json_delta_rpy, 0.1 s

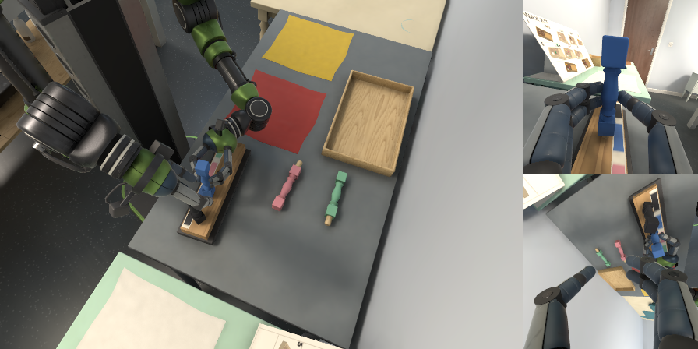R 493 -142 302, 20 41 -89, -97 0 -23, 43, tips 0 -31 145, 12 29 147, -12 30 146. L 388 -63 108, 51 -86 1, -86 -51 1, 17, tips 0 17 145, 12 -18 146, -12 -17 146. Base. Camera 759 -243 841, -34 34 -88, 71 71 0

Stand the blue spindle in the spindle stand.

{"left": {"position": {"x": 0.4, "y": 0.6, "z": -2.3}, "grip": 0.02}}
